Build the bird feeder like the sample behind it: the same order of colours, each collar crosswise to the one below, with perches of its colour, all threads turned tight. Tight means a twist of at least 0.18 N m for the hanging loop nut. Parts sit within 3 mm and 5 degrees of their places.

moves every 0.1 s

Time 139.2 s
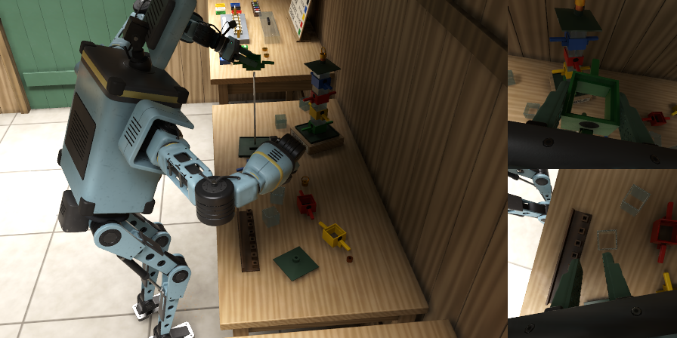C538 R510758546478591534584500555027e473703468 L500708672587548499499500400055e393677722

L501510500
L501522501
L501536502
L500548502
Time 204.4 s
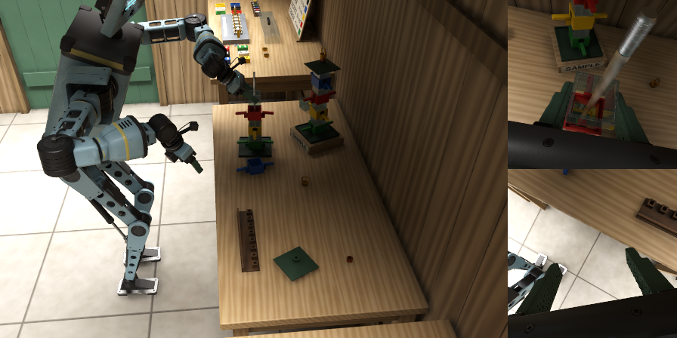C538 R443758575531590531571500430081e360704519 L500748672577564501500501400047e436703745

L499507500
L499515500
L499516500
L500511500499500500500
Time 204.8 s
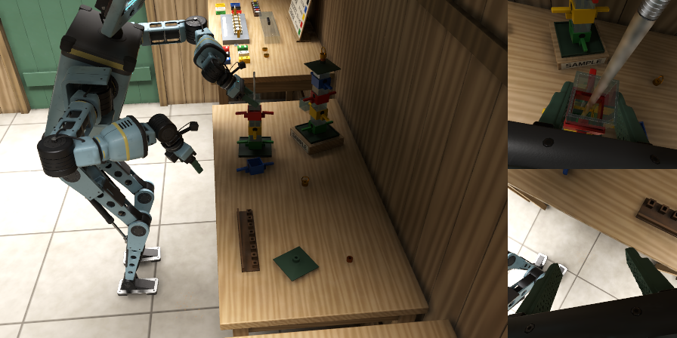C538 R443758575531590531571500430081e360704519 L500753672577564500500500400047e436705745

L500510500
L500510501
L500506500
hold
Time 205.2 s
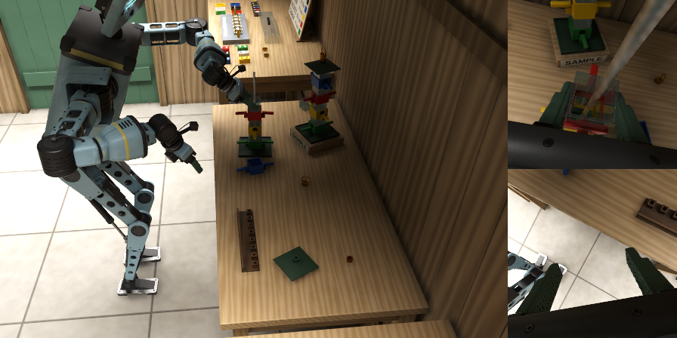C538 R443758575531590531571500430081e360704519 L500756672577564500500500400047e436708745

hold
R504498511504498499500 L500500500
R508496524509494497500 L500499499500500500525
R513494538514491494500 L501499499
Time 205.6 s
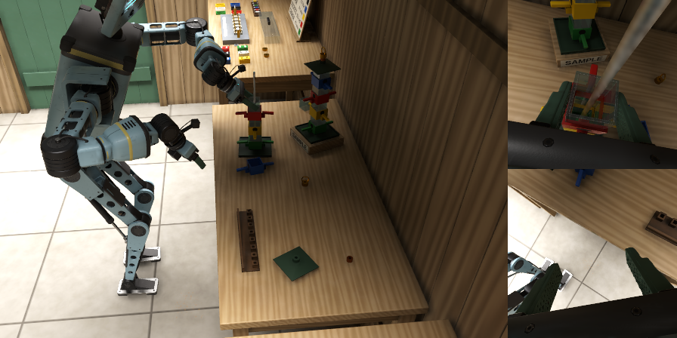C538 R446757582531586541576503435081e362705519 L500756672577564500500500400059e436708745

R517491548518490492500 L500498500
R519488552521490492500 L495494500
R520485553522491491500 L488489500
R523481551523495490500 L478483500
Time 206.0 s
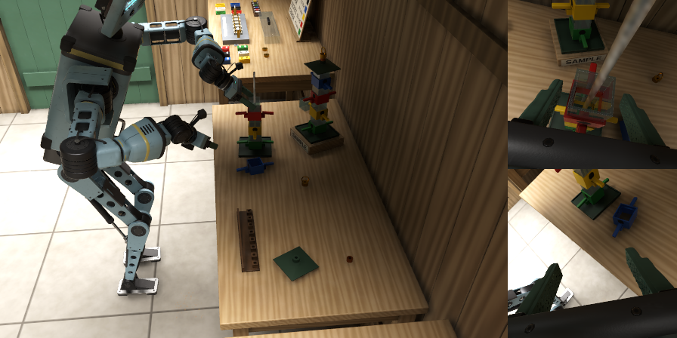C538 R455751605534564569585511448081e374707520 L496753672577564500500500400072e436706746

R525480548523498490500 L471477500
R526481542522501490500 L472470500500500501500
R527483536519504491500 L478464500500500502500
R526488528515506493500 L488456499500500502500e497472500
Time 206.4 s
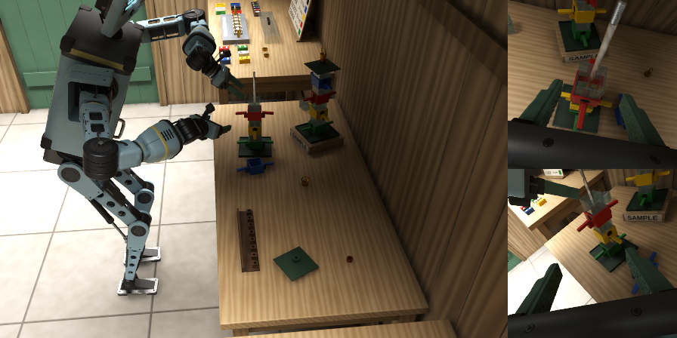C538 R467744623543536583585514450081e388710522 L485738672576565500500500400072e435699749

R524492522513507494500 L496449500500500503500e496469498
R522495516510508496500 L498446501500500504500e494468500
R521498513508509497500 L497446504500500503500e493469502
R522501511506510497500 L494448510500500503500
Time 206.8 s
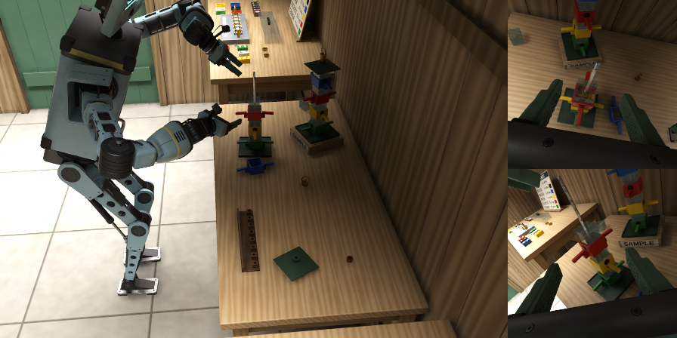C538 R476742630555520581579517442081e398713526 L484715673573568500500500400072e432685749

R523505510505511498500 L490452517500500504500
R525508508504513499500 L485456526500500504500
R525516507502514500500 L481465534500500504500
R524522505499516502500 L477475541500500504500
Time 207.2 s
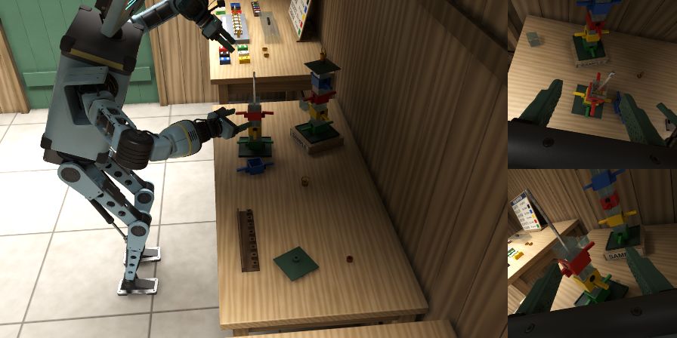C538 R487747633570516569567519428081e410709532 L477697686568573500500500400072e427676758

R523527503496517504500 L475484545500500503500
R518531502494516505500 L474492547500500503500
R513534500492515505500 L473498547501500503500
R508534499491513506500 L473500547501500503500e470506541
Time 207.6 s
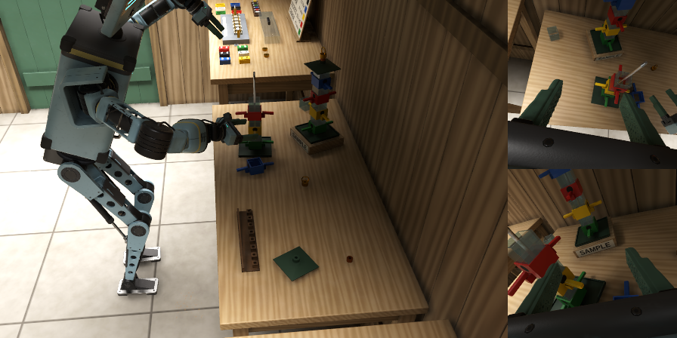C538 R494761633583528549547515413081e422708542 L465694707565576500500500400072e417677776

R504533499490512507500 L473501548500499504500e467507539
R500533498489511508500 L472501548500499504500e465511538
R498535498488509508500e515507519 L472502548500500503500e461513535
R497535498490507507500e510517515 L473501548500500503500
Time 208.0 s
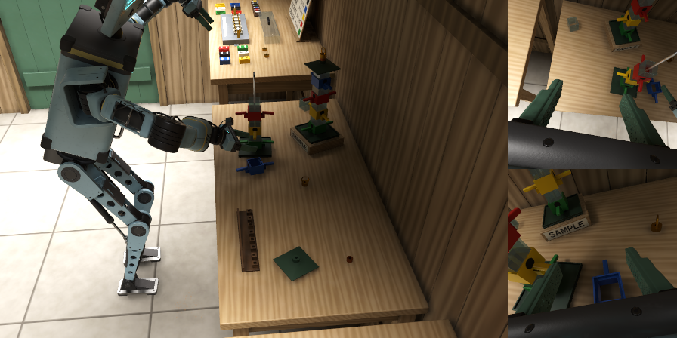C538 R494777632584544530532504405081e431709552 L453694728562579500500500400072e401682793

R497534498492505505500 L473500547500500503500
R498529499 L473501547500500503500
R499524500498501501500 L473503548501500504500
R499514500 L473507547501499504500
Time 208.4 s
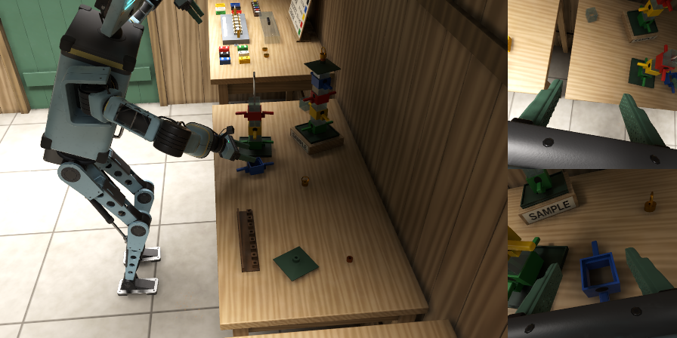C538 R493788632584549524528499404081e433717556 L441695749558582500500500400072e380690806

R500504500 L474513545500499504500
L476523541500500504500
L479531537500500504500
R500500500 L483540529500500504500
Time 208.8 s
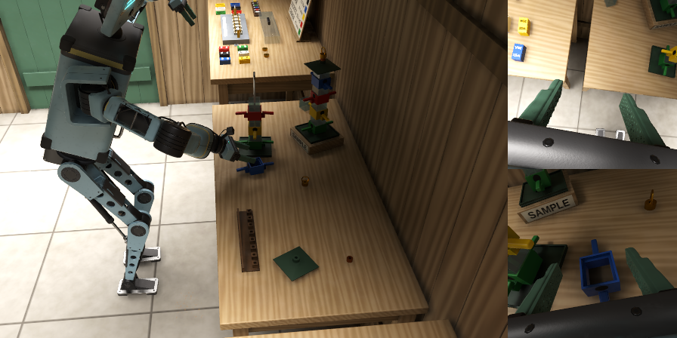C538 R493789632584549524528499404081e433717557 L431706767553585500501499400072e357699811

L488547521500500504500
L492552513500500504500e464514498
L496553507501500503500e474510496
L498554503501500503500e480507497
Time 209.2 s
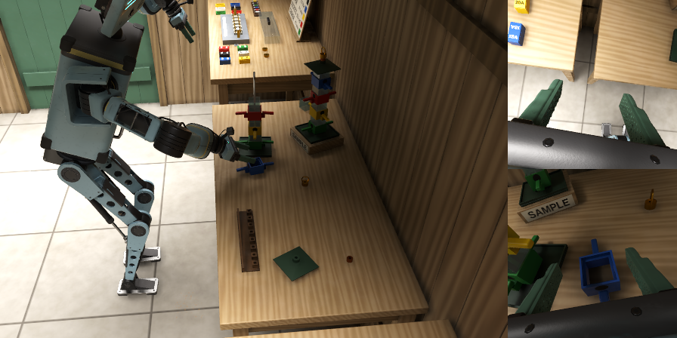C538 R493789632584549524528499404081e434718557 L428729772548588500500500400072e340705810

L499555501500500503500
L500554500499499503500
L499551500500499503500
L499541500500500502500
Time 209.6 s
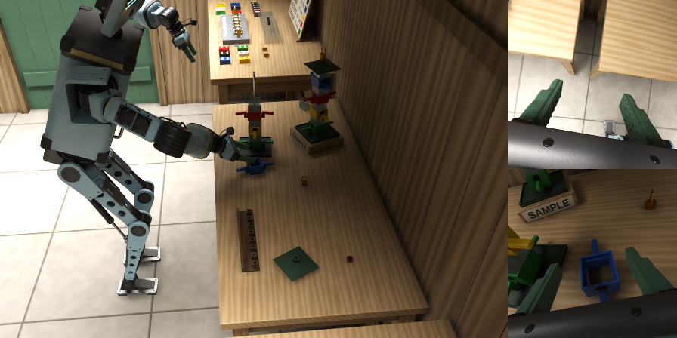C538 R493789632584549524528499404081e434717557 L428753772544590500501500400072e336706810

L499529500
L500515500
hold
hold
hold
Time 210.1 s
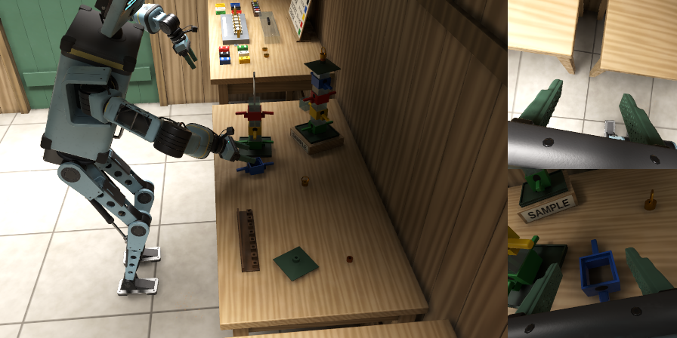C538 R493789632584549524528499404081e434717557 L428758772544590500501500400072e336705810

hold
R503507501
R507515501501499500500
R509521502
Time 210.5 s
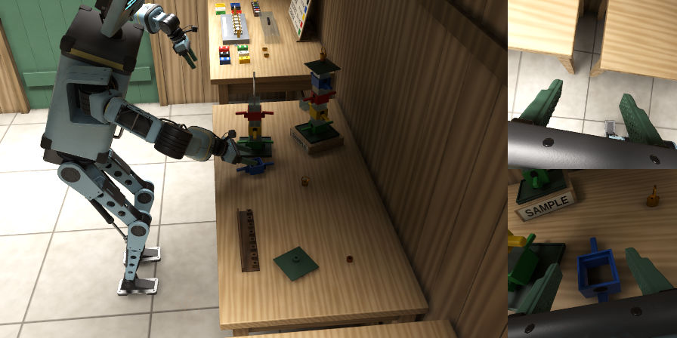C538 R495793632584549525529500404081e434720558 L428758772544590500501500400072e336705810

R510523502500499500500
R510522503
R509518502
R506512501e503506508
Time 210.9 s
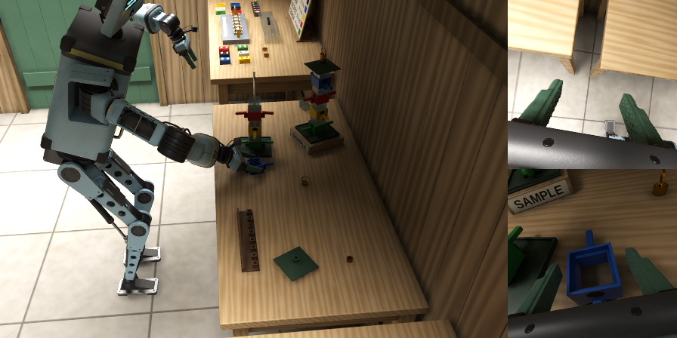C538 R500802633584549526530500404081e435726562 L428758772544590500501500400072e336705810

R503507501500500500460e502502506
R501503501500500500460 Le501504500
R500501500500500500460 L500500500500500501500
R500500500500500500460
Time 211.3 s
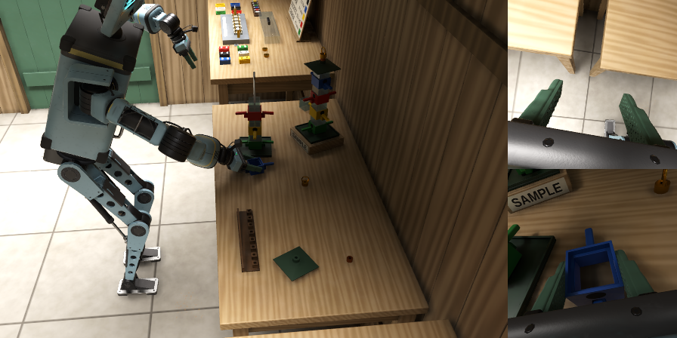C538 R500803634583549526530500405056e435726563 L428758772543590500501500400072e336706810

R500499500500500500490
R500490500500500500490
R500479500500500500490
R502467500500499500500
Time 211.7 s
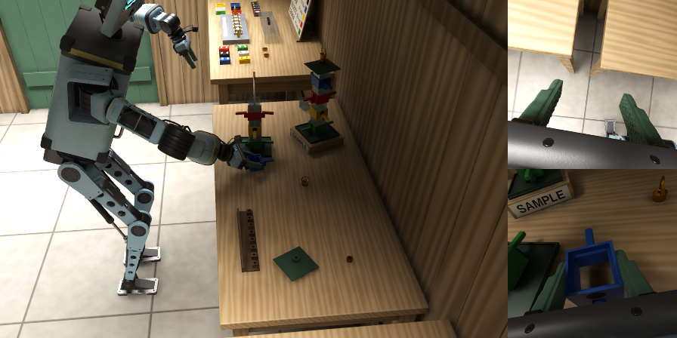C538 R500797633583549526530500405056e435723562 L428758772543590500501500400072e336706810

R505459499500496500500
R513456498500491500500
R521457497500486500500e495464486
R525456497500483500500e494464488
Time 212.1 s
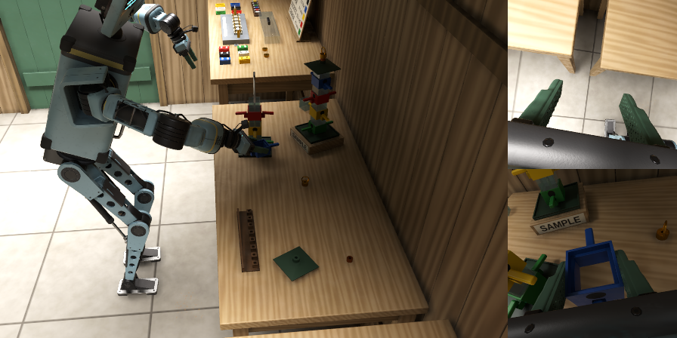C538 R507778632578549539545500410056e434710556 L428758772543590500501500400072e336707810

R525456497501482500500e494467492
R523454498501481499500
R519453499500480499500
R513451502500480500500
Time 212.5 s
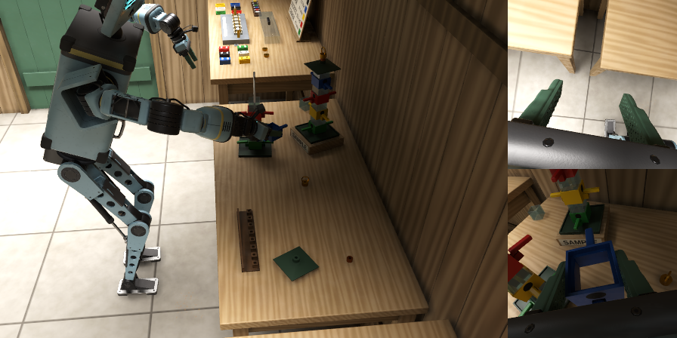C538 R517758631564548560569499427056e431695553 L428758772543590500501500400072e336706810

R506449505500479500500
R498449509500479500500
R491449512500479500500
R483451515500479500500
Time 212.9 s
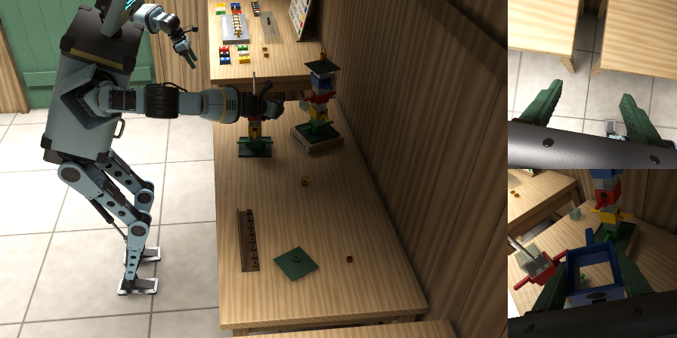C538 R515735636542549577588500452056e430684555 L428758772543590500501500400072e336706810

R477454516500480500500
R474456518500481500500
R473458520500482500500
R475464526500483500500
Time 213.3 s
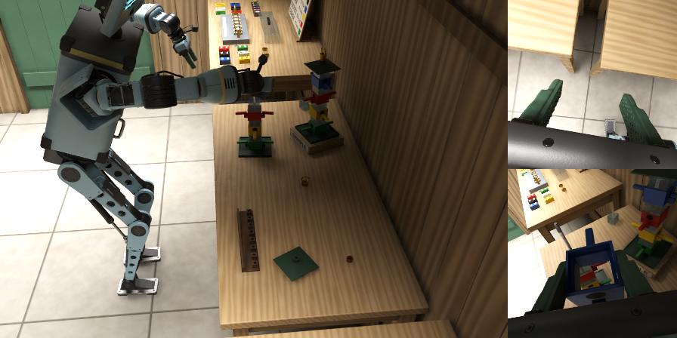C538 R504716644519549585598499478056e428677557 L428758772543590500501500400072e336706810

R478471533500485500500
R484479539501488500500
R490487542501491500500
R495495543500494500500
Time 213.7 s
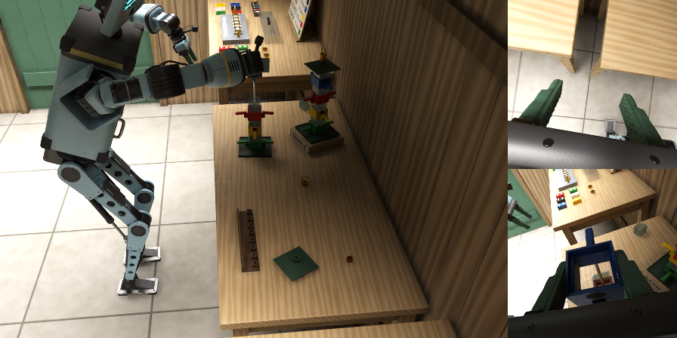C538 R498708662504549587600500495056e433674567 L428758772543590500501500400072e337706810

R497499541500495500500
R498501534e510500525
R499501525500498500500e507500520
R500500513e504500512
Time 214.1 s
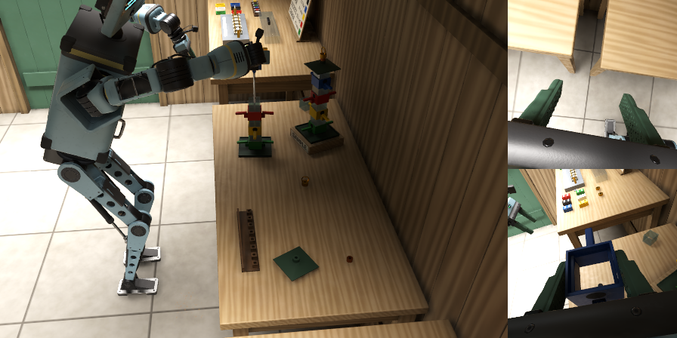C538 R498709675500549587600500500056e438674578 L428758772543590500501500400072e337707810

Re501499504
hold
hold
hold
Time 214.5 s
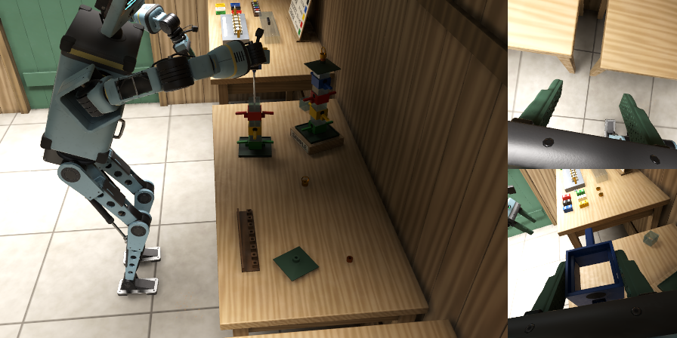C538 R498709675500549587600500500056e438673579 L428758772543590500501500400072e336707810

hold
R500508499501500500500
R500519499
R501533499
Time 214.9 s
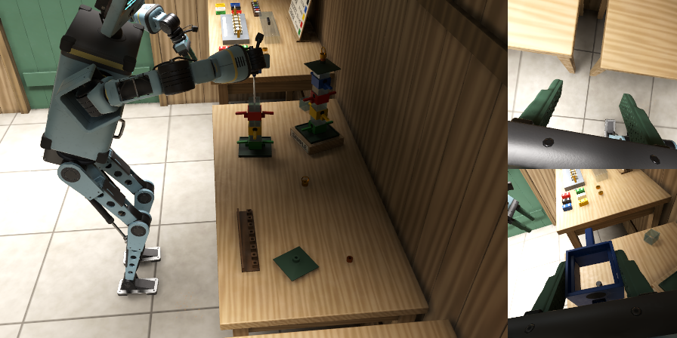C538 R498714675500548588600500500056e439676578 L428758772543590500501500400072e336707810

R501542500
R500547500e507523498
R500545500e506523499
R500536500e506520501
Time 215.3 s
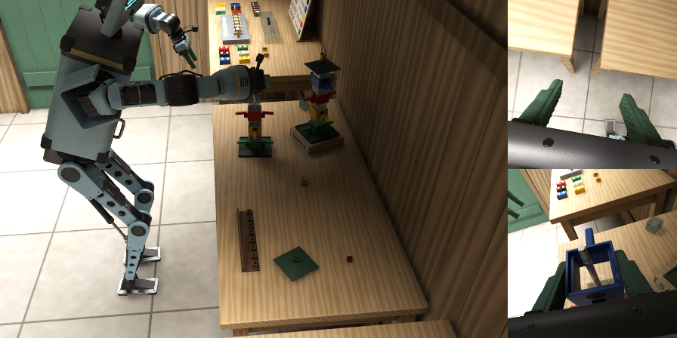C538 R498734675500548588600500500056e442686577 L428758772543590500501500400072e336707810

R501525500e503513501
R500512500e501506500
R500503500
hold
hold
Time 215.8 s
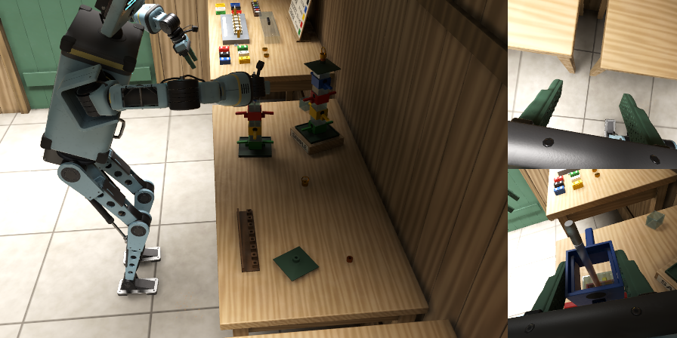C538 R498739675500548588600500500056e443690578 L428758772543590500501500400072e336707810

R499508500
R498516500
R498516499
R500512499
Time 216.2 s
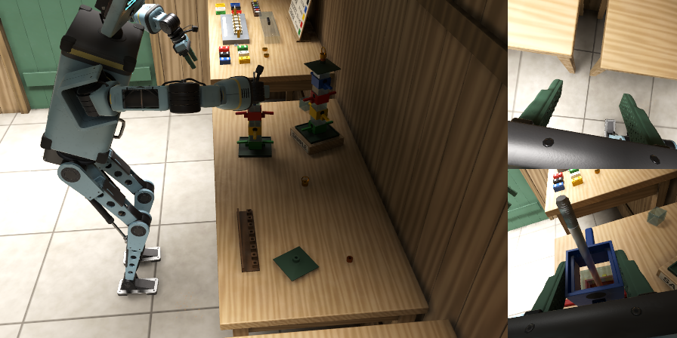C538 R497744675500548588600500500056e443693577 L428758772543590500501500400072e336707810

R500511500
R500510501
R500505501
hold
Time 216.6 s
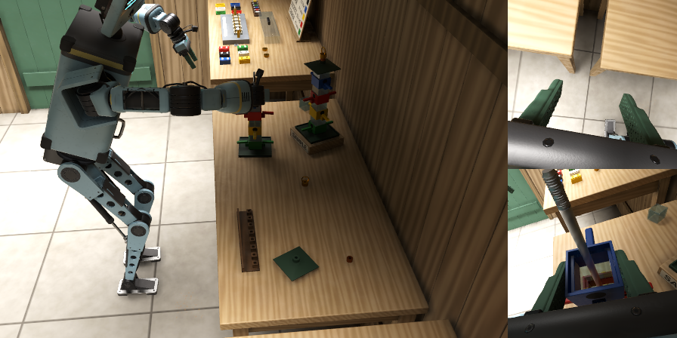C538 R497747675500548588600500500056e444695577 L427758772543590500501500400072e336707810

hold
R500504501500500500525 L500490500
R500503500 L500478500
R500499498 L500465500
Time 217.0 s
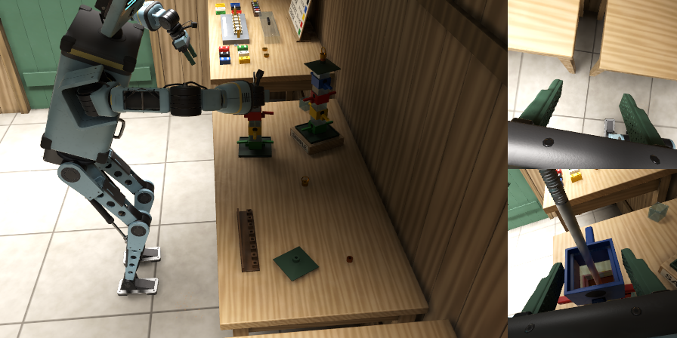C538 R497748675499548587600500500078e444696578 L427752772543590500501500400072e336707810

R500490493 L500455500
R500485483 L500449500
R500482473 L500448500
R498480467500498500500e488485478 L500448499
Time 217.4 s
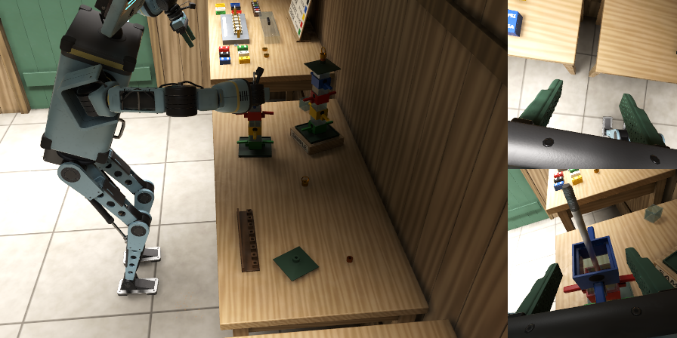C538 R497741666500548588600500501081e441692572 L427729772543590500501500400072e341705811

R493479465498495500500 L500449499
R484480462496489499500 L500449500
R475482459494483499500 L500449500
R470484458492480499500 L500452500
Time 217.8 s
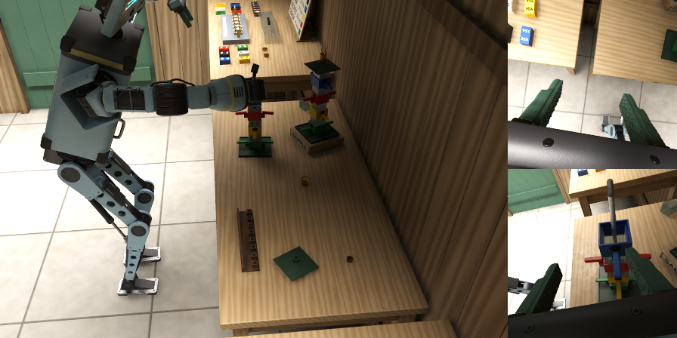C538 R489732649484554582598500519081e435686563 L427706772543590500501500400072e353702812

R468484457492478498500e487483488 L500459500
R467485457492477497500 L500473500
R468487456492477496500 L501487501
R468492455492476496500 L501496501
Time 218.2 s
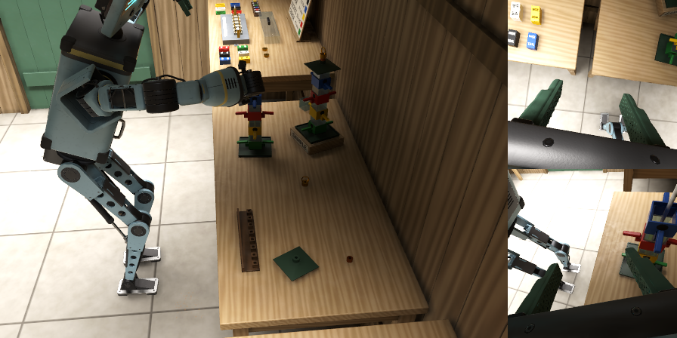C538 R475726630462565566586499551081e429680557 L428696772543590500501500400072e361698811

R467497454492475495500 L500499500
R468504454493475494500
R470511454493475494500
R472518455494475493500
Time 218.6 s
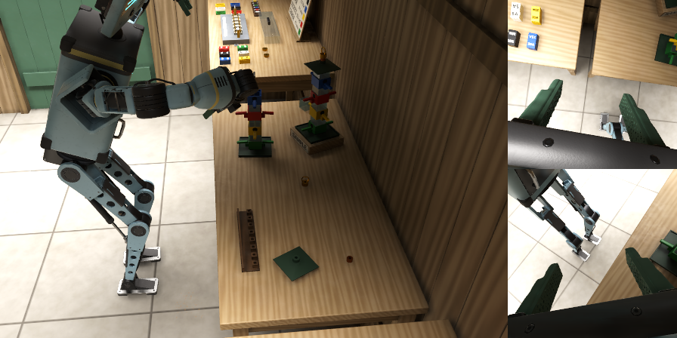C538 R461729610448575542562499579081e423679550 L427696772543590500501500400072e361698811

R473524457495476493500
R474529459495477493500
R476532461496477492500
R477533462497477492500e482510481
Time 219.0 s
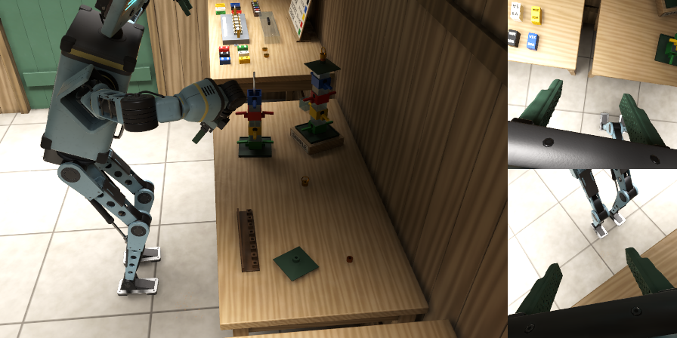C538 R449742592447583518531499595081e416684541 L428696772543590500501500400072e361698811

R478533462498478492500
R479532463498479492500
R479531465499480492500
R484524472499484494500e478520482
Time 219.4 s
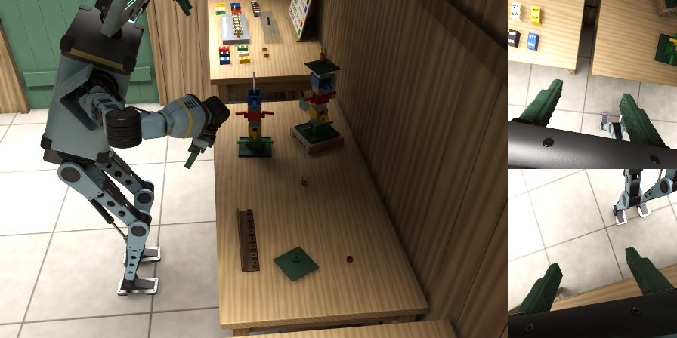C538 R440755576454589500499499600081e406690532 L428696772543590500501500400072e361697811

R489516481500489496500
R495508491500494498500
hold
hold
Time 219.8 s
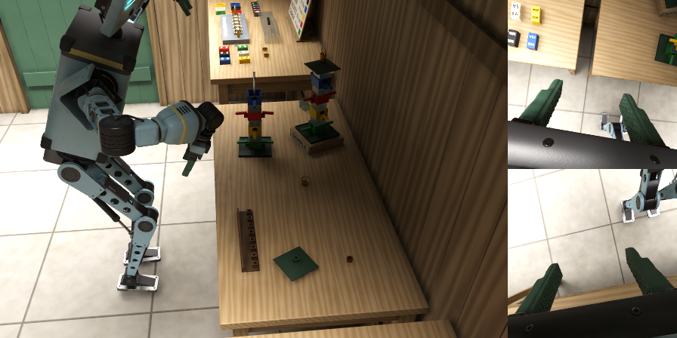C538 R438758573457590496492500600081e401695528 L428696772543590500501500400072e361697811

R500500500
B501500500
R500500500 B507497500
B518491500
B531485500
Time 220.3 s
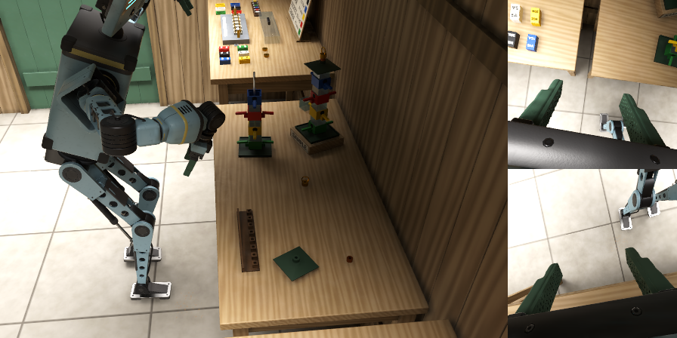C538 R440758572457590496492500600081e405695527 L430696771543590500501500400072e365697810

B541480499
B549477499
B553475499
B554475500
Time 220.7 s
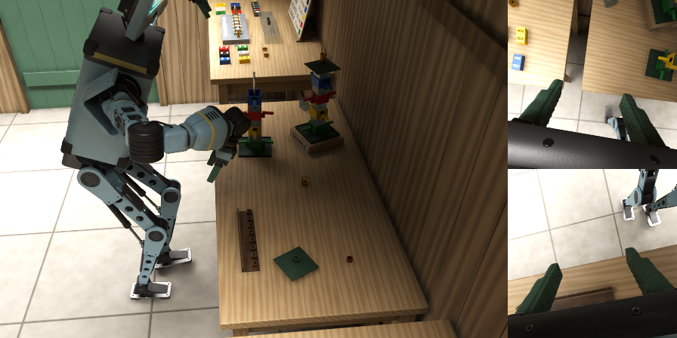C538 R462758563457590497492500600081e426695519 L453696763543590500501500400072e386697801

B551476500
B545479499
B536483499
B525488500
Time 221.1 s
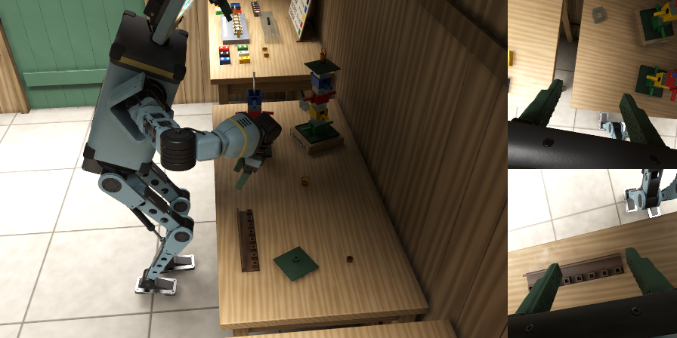C538 R484759555456590497492500600081e447695511 L475696754543590500500500400072e408697794

B513494500
hold
hold
hold
